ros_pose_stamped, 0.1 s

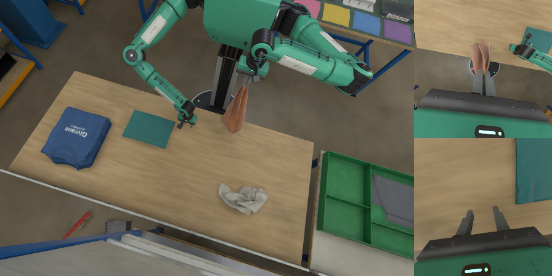R 482 -130 890, 0 0 -100, 0 -100 0, 43. L 452 121 1402, 0 0 -100, 1 -100 0, 3. Base. Camera 1034 64 2123, -38 -4 -93, -28 96 8
right_pose: {position: {x: 0.4819, y: -0.1302, z: 0.8899}, orientation: {x: -1.000, y: 0.000, z: -0.001, w: 0.001}}
right_gripper: {position: 0.0427}
left_pose: {position: {x: 0.4516, y: 0.1209, z: 1.4023}, orientation: {x: 1.000, y: 0.004, z: 0.002, w: 0.001}}
left_gripper: {position: 0.0035}
base: {forward: 0.0000, left: 0.0000, turn_left: 0.000}

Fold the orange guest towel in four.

right_pose: {position: {x: 0.4819, y: -0.1301, z: 0.8899}, orientation: {x: -1.000, y: 0.000, z: -0.001, w: 0.001}}
left_pose: {position: {x: 0.4516, y: 0.1208, z: 1.4025}, orientation: {x: 1.000, y: 0.004, z: 0.002, w: 0.001}}
left_gripper: {position: 0.0060}
base: {forward: 0.0000, left: 0.0002, turn_left: 0.000}
